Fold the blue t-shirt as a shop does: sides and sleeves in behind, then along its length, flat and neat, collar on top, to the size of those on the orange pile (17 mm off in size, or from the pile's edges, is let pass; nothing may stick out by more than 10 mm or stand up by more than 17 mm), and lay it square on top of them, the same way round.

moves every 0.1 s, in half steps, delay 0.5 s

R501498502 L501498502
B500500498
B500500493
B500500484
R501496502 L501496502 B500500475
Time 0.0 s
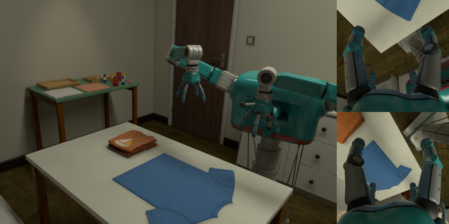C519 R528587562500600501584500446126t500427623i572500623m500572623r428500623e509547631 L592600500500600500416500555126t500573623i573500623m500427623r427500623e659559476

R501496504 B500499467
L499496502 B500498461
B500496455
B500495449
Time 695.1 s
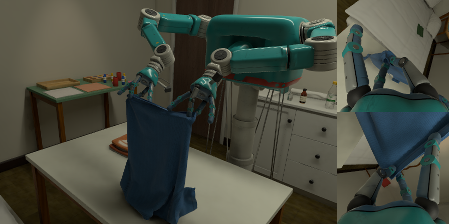C519 R469566485449564443457423453000t500500624i583500619m500511627r425500622e475502579 L514564439448564443457423453000t500495621i576500622m500488627r424500622e612519453

R501466502 L502464501502500501500
R502460501 L502458501
R500456500500502500500 L502456501
R499456502 L502456501
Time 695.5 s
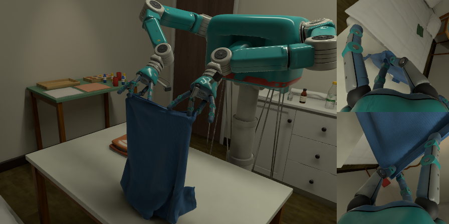C519 R469565485449564443457423453000t500500624i583500619m500512627r425500622e478493576 L514564439448564443457423453000t500495621i576500622m500488627r424500622e612518453

R501456502 L502456501
R501460502 L502462501
R501466502501500498500e505476505 L503468503501500498500
R505474505503500497500 L505472505
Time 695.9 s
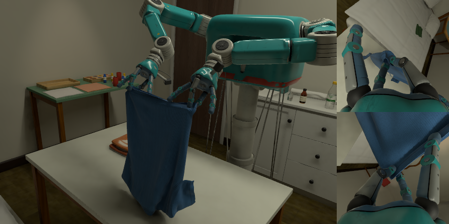C519 R468559485449564443457423453000t500500624i583500619m500512627r425500622e479489577 L514557439448564444457423452000t500495621i576500622m500488627r424500622e612515452

R509476511505500497500 L510476509503500497500
R516478519505500497500 L518480517505500495500e507480496
R524478527503500497500 L522478527505500497500
R530480533503500497500 L528480533503500497500
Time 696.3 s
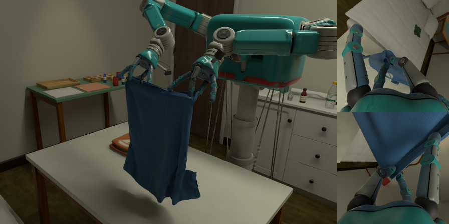C519 R468550485449564443457423453000t500500624i583500619m500512627r425500622e479484579 L514549439448564444457423452000t500495621i576500622m500488627r424500622e613511452

R535482539505500495500 L535484537504500495500
R538482542505502495500 L538484542505500495500
R542486543504502495500e502476521 L540484544505500495500
R541488545504500495500 L541486545505500495500
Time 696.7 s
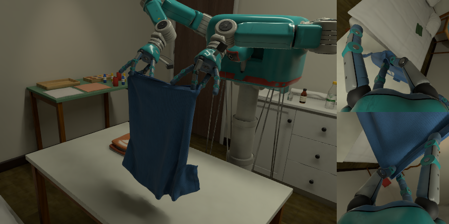C519 R471545488451567445455426450000t500500624i583500619m500512627r425500622e480479581 L517543441450567446455426450000t500495621i576500622m500488627r424500622e613507451

R541488547505500495500 L541490545505500495500
R540490544505500495500 L540490544504500495500
R538494542505500495500 L536494541504500495500e509486498
R537496539505500495500e506484510 L535496539505500495500
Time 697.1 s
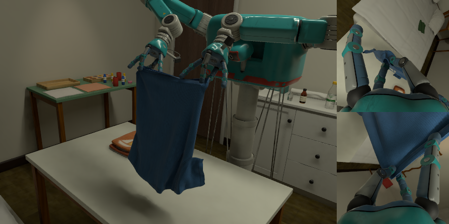C519 R478542496453571448452429448000t500500624i583500619m500512627r425500622e479474586 L524540450452571448453429447000t500495621i576500622m500488627r424500622e617504450

R537496539505500495500 L536498541505500495500
R538498542505500495500 L538498542506500493500
R540500544506500493500 L538500542506500493500
R540500544506500493500 L538500544506500493500
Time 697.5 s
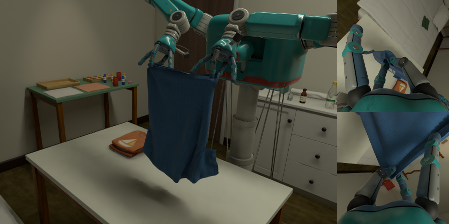C519 R487540506455574450450433445000t500500624i583500619m500512627r425500622e479470591 L533539459454574450450433445000t500495621i576500622m500488627r424500622e620502449

R540500544505502495500 L540502544508500494500
R542502543507500496500e507486504 L540502544507500496500
R540502542508500494500e508486502 L540502542505498495500
R538502542506500493500e505490504 L538504542506498493500
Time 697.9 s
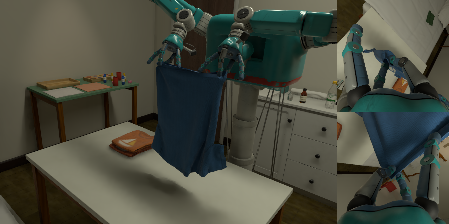C519 R495541515458578453448437442000t500500624i583500619m500512627r425500622e480467594 L541539468457578454447437443000t500495621i576500622m500488627r424500622e621500449

R535504539505500495500 L532504540506500493500
R532504534505500495500 L532506536506502493500
R531504531506500493500 L531506531506500493500
R527504528506500493500 L525506528505500495500
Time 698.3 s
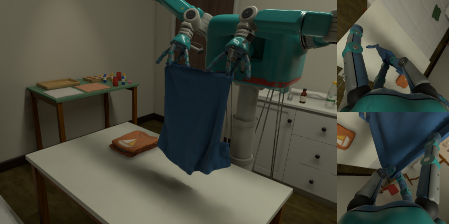C519 R504542524461582457445442440000t500500624i583500619m500512627r425500622e480465596 L550540477460582458445442440000t500495621i576500622m500488627r424500622e622500448

R522508525505500495500 L520508526505500495500e495488503
R519512522505500497500e507496490 L519512522e499478504
R520516516503500497500e530468481 L516514517502500499500e498490501
R521514508503498497500e580414473 L513512512502500499500
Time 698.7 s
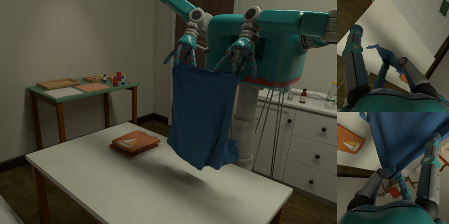C519 R511543532465585460443447437000t500500624i583500619m500511627r425500622e481463596 L557542485464585461443447437000t500495621i576500622m500488627r424500622e621500449

R512508508e628380471 L510510509502500499500
R506504508e652392470 L509508507
R504504509501502498500e657420467 L506508508501500498500
R502508507e656448461 L504512507
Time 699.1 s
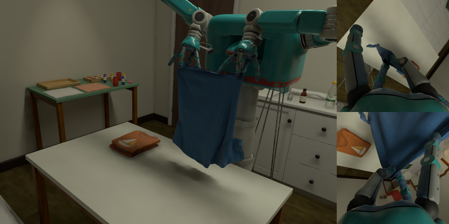C519 R516546538468587464441451435000t500500624i583500619m500511627r425500622e482463595 L561545491467587464441451436000t500495621i576500622m500488627r424500622e620498449

R502510509502502499500e649474456 L505514505
R501510511504502499500e607492466 L507512504502500499500
R503508511e558502479 L505508504
Re524504490 L501504504
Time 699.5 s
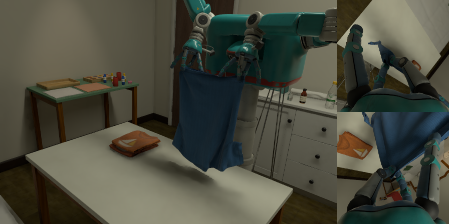C519 R518549539469588464442452434000t500500624i583500619m500511627r425500622e506442589 L563548492468588465441452435000t500495621i576500622m500488627r424500622e619499449

hold
hold
R502498501
hold
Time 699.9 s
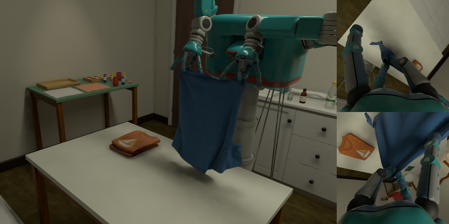C519 R519552540469589465441453434000t500500624i583500619m500511627r425500622e536434580 L565551493469589466441454434000t500495621i576500622m500488627r424500622e618501449

hold
hold
hold
hold
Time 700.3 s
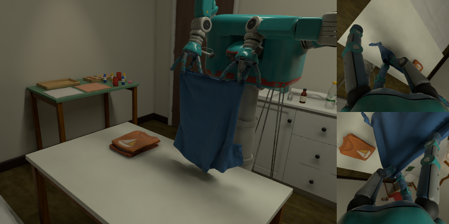C519 R519552540469589465441454434000t500500624i583500619m500511627r425500622e540435579 L564551493469589466440454434000t500495621i576500622m500488627r424500622e618502449

hold
hold
R499502498 L499502498
R495506495e478508490 L495506495
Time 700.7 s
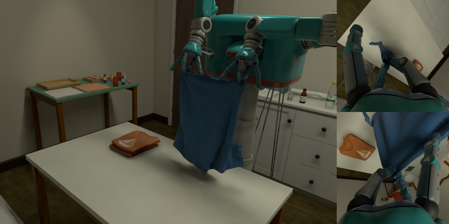C519 R518552540469589465441454434000t500500624i583500619m500511627r425500622e539435579 L564551494469589466440454434000t500495621i576500622m500488627r424500622e618502449

R491512489499500502500e467514485 L491510489498500501500
R487516486e464518482 L487516486
R484520483498500501500e458524480 L486520484
R483522481e448528479 L483522481
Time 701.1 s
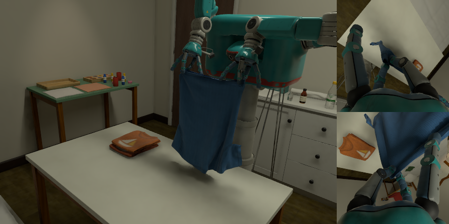C519 R518552540469589465441454434000t500500624i583500619m500511627r425500622e539435579 L564551493469589466440454434000t500495621i576500622m500488627r424500622e618502449

R479526478e444532478 L481526478498500501500
R477530477499500502500e444538478 L479528478
R476530475497500503500e443542480 L478530475
R478530475e445542482 L478530475498500501500
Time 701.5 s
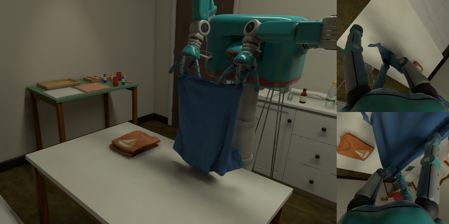C519 R516556538468588465441453435000t500500624i583500619m500511627r425500622e533437576 L562555491468588465441453435000t500495621i576500622m500488627r424500622e619504449

R478530475e447544483 L478530475
R476532475499500502500e448546485 L478532475498500501500
R476532475497500503500e449548488 L476532475
R476532475e452548493 L476532473499500504500
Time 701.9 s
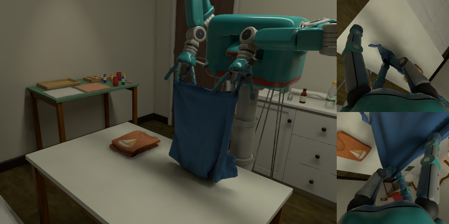C519 R511563532468588464441452435000t500500624i583500619m500511627r425500622e522444571 L557561486468588464441452435000t500495621i576500622m500488627r424500622e620508449

R476532475498500501500e454550495 L478530473497500503500
R476532475498500501500e455552496 L478530473
R476532475e457552496 L476532475498500501500
R476534475497500503500e462554496 L476532475497500503500
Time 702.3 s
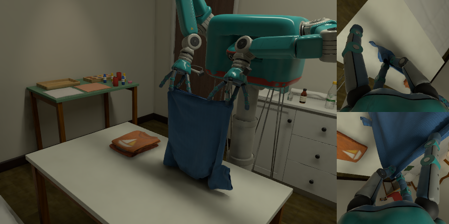C519 R506570526466587463442450436000t500500624i583500619m500511627r425500622e510454568 L551569480467587463442450436000t500495621i576500622m500488627r424500622e620512449

R475534472e463556498 L476532473
R476532473e466556501 L476532473
R474532474498498501500e468556503 L476534473497502503500
R474534474497498503500e470556504 L476534473
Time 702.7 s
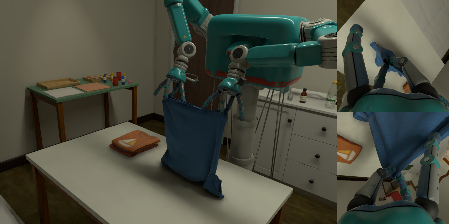C519 R500577520465586462442449437000t500500624i583500619m500512627r425500622e500465566 L546576473466586462442449437000t500495621i576500622m500488627r424500622e620516449

R475534472497500503500e474558503 L476534473498500501500
R475534472e476558506 L476534473498500501500
R475534472498500501500e480556505 L475532470
R475534472497498503500e485556502 L475532470497500503500
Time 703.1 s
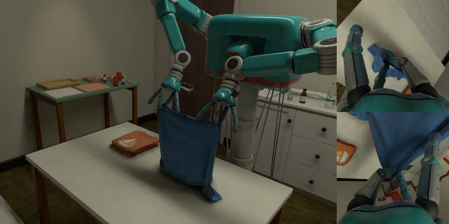C519 R495586514464585461443447437000t500500624i583500619m500512627r425500622e492477566 L540584467465585461443447437000t500495621i576500622m500488627r424500622e619520450

R475534472497498503500 L476534473
R475536472e494554498 L476536473
R475536472498500501500e494560500 L475536470497500503500
R473536472498500501500 L473536470
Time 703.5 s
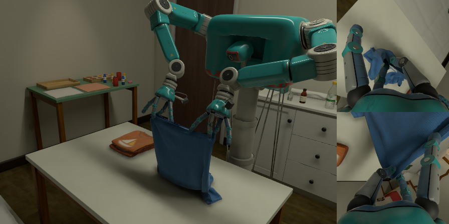C519 R488594507463584460443445438000t500500624i583500619m500512627r425500622e486489567 L534593461463584459443445438000t500495621i576500622m500488627r424500622e617525452

R475532472497500503500 L475532472
R477530477497500503500 L480528476498500501500
R481526480 L483524479
R482522483498500501500 L484522483498500501500
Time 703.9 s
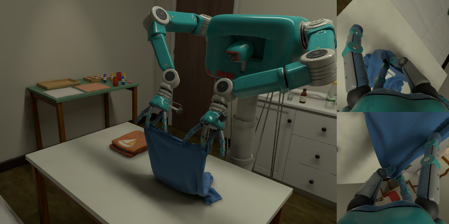C519 R483602500462583459444444439000t500500624i583500619m500512627r425500622e484501567 L528601454462583458444444439000t500495621i576500622m500488627r424500622e613530455

R487514486 L487516486
R492510492 L493510490499500502500
R497502495 L497502495
R500498500
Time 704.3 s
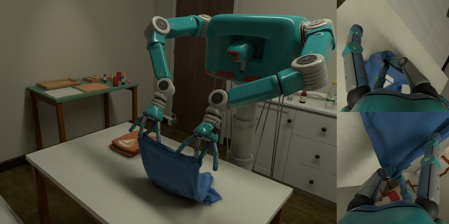C519 R477610494461581457445442440000t500500624i583500619m500512627r425500622e485511565 L522609448461581457445442440000t500495621i576500622m500488627r424500622e609534459

hold
hold
hold
hold
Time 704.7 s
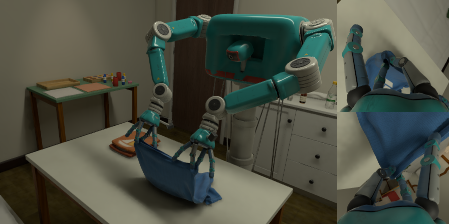C519 R474614491460581457445441440000t500500624i583500619m500512627r425500622e487516564 L520612445460581457446441440000t500495621i576500622m500488627r424500622e606537462

hold
R501492502 L503492503
R501486504 L503486505
R503480505499500502500 L503480505498500501500
R505474505498500501500 L503474505
R504468507498500501500e493474504 L504468507498500501500
R504464509e493470504 L504464509
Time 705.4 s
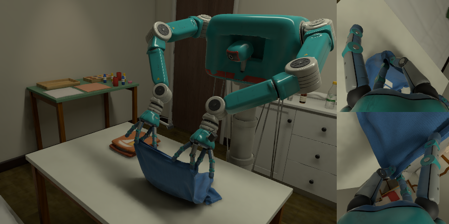C519 R474614491460581457445441440000t500500624i583500619m500512627r425500622e487517564 L520612445460581457446441440000t500495621i576500622m500488627r424500622e606537462

R504462509498500501500e492466508 L506462510498500501500
R503460511498500501500 L503458511
R503458511 L503458511498500501500
R503458511498500501500 L503458511498500501500
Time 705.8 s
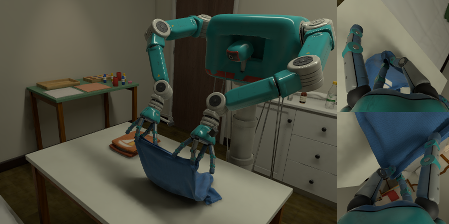C519 R474609492460580456446440441000t500500624i583500619m500512627r425500622e486514565 L520608445460580456446440441000t500495621i576500622m500488627r424500622e607536461

R503458511497500503500 L501458511497500503500e503474490
R501458511 L501458513
R501456511498500501500 L501458511498500501500
R501456511498500501500 L501456511
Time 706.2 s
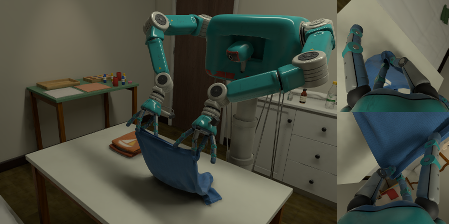C519 R475601494459579455447439442000t500500624i583500619m500512627r425500622e484506566 L520600448459579454447439442000t500495621i576500622m500488627r424500622e609532458

R499458512e497466512 L501456513498500501500
R501458513498500501500e499464512 L499456512497500503500
R498458514497500503500 L499458512
R498458514 L498458514498500501500
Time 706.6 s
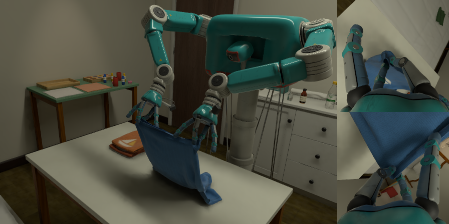C519 R475593496458578453448437442000t500500624i583500619m500512627r425500622e482500570 L521591450458577453448437443000t500495621i576500622m500488627r424500622e609527456

R496454515497500503500 L496454515497500503500
R495456517 L493454517497500503500
R493454517498500501500 L493454519
R491454518498500501500e497466524 L490456520498500501500
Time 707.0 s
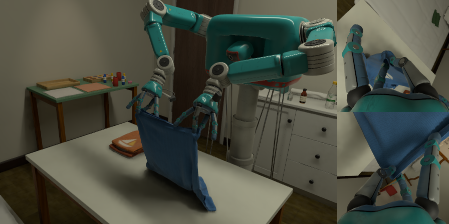C519 R475584498457576452449435444000t500500623i583500619m500512627r425500622e481492573 L520582452456576452449435444000t500495621i576500622m500488627r424500622e610522455

R491456518497500503500e497466526 L488456520497500503500
R489458518e497470526 L489454518
R486458519498502501500e498472529 L489456518498500501500
R486458519497502503500 L486458519496500501500
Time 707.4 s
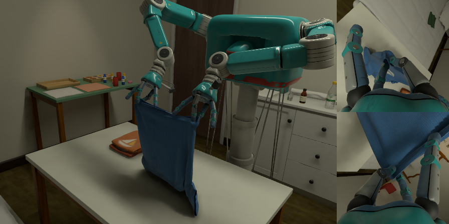C519 R473574502455574451450433445000t500500623i583500619m500512627r425500622e479485578 L519573455455574450450433445000t500495621i576500622m500488627r424500622e609518454

R485460517497500503500 L484460519497500503500
R483460516 L483458518497500503500
R481460516498500501500 L481462516497500503500
R479464515497500503500 L477462514495500503500
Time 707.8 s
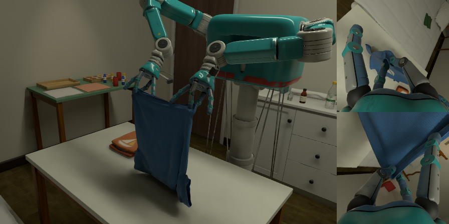C519 R470565505454573449451431446000t500500623i583500619m500512627r425500622e479478584 L516563459454573449451431446000t500495621i576500622m500488627r424500622e606513455

R475464514495500505500 L475464514495500503500
R471466515e487500540 L472464513497500503500e476478518
R467466514497500503500 L467466514497500503500
R463468513496500505500 L463466513495500505500
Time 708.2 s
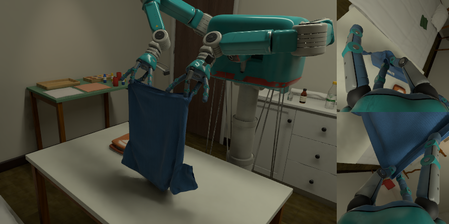C519 R466557509453571448452430447000t500500623i583500619m500512627r425500622e478473591 L512555463452571447452429448000t500495621i576500622m500488627r424500622e603509457

R464470511495500503500 L464470511
R466472509495500503500 L466472509497500503500
R469476508497500503500 L471476508497500503500
R473480507 L473478509497500503500
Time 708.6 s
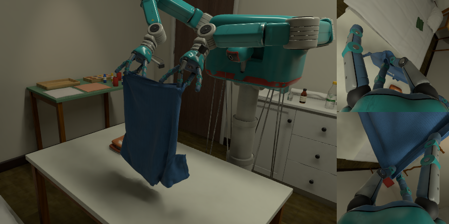C519 R460549511451568446454427449000t500500623i583500619m500512627r425500622e476471599 L506548465451568446454427450000t500495621i576500622m500488627r424500622e598505461

R480484505498500501500e493508517 L479484507
R486486504e491514518 L488488505498500501500
R493492504499500502500 L495492503
L499494502
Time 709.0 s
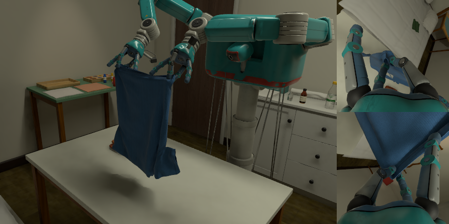C519 R452544513449565444456424452000t500500623i583500619m500512627r425500622e475470605 L498542467449566444456425452000t500495621i576500622m500488627r424500622e591503466

L502496501
hold
hold
hold
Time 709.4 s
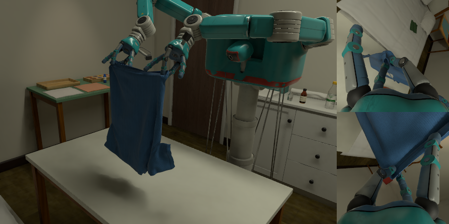C519 R447541514449564443457423452000t500500623i583500619m500512627r425500622e474471609 L493539468449564443457423453000t500495621i576500622m500488627r424500622e588501470

hold
hold
hold
hold
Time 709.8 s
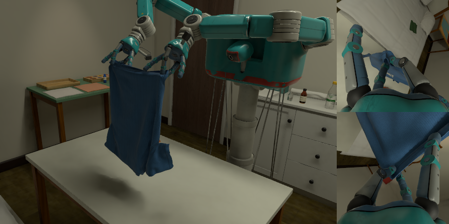C519 R447541514449564443457423452000t500500623i583500619m500512627r425500622e474471609 L493539468449564443457423453000t500495621i576500622m500488627r424500622e588501470

hold
hold
hold
hold
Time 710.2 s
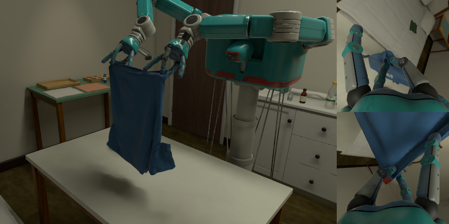C519 R447541514449564443457423452000t500500623i583500619m500512627r425500622e474471609 L493539468449564443457423453000t500495621i576500622m500488627r424500622e588501470

hold
hold
hold
hold
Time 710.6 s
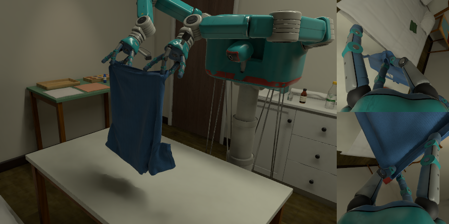C519 R447541514449564443457423452000t500500623i583500619m500512627r425500622e474471609 L493539468449564443457423453000t500495621i576500622m500488627r424500622e588501470

hold
hold
hold
hold
hold
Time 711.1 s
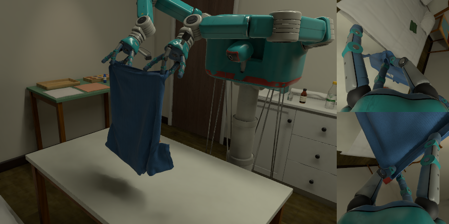C519 R447541514449564443457423452000t500500623i583500619m500512627r425500622e474471609 L493539468449564443457423453000t500495621i576500622m500488627r424500622e588501470

R494496498 L495494496
R486498492498500501500 L486492490498500501500
R477500485497500503500 L477488485497500503500
R472500480497500503500 L472488482497500503500
